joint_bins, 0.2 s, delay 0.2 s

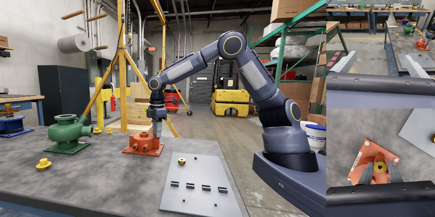R joints -10 41 -50 78 14 63 138, 506 -413 916, 0 0 -100, -12 99 0, 34. L joints 40 -38 -16 124 56 79 75, 274 298 1201, 84 -48 -24, -51 -86 -7, 110. Torso joints 479. Base. Camera 682 234 1145, -30 -94 -17, -95 30 2

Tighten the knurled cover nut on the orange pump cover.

133 124 138 128 119 127 93 78 128 128 128 128 128 128 128 255 128 128 128 128
